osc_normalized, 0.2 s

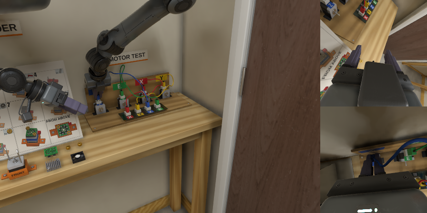R 435 -28 95, 42 32 -85, 61 -79 0, 11. L 209 -63 137, 44 -63 -64, -56 -75 35, 71. Base. Camera -428 -457 479, 88 16 -44, 16 -99 -2

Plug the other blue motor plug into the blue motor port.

[0.021, -0.015, -0.002, 0.000, 0.000, 0.000, 1.00, 0.000, 0.000, 0.000, 0.000, 0.000, 0.000, -0.50, 0.000, 0.000, 0.000]
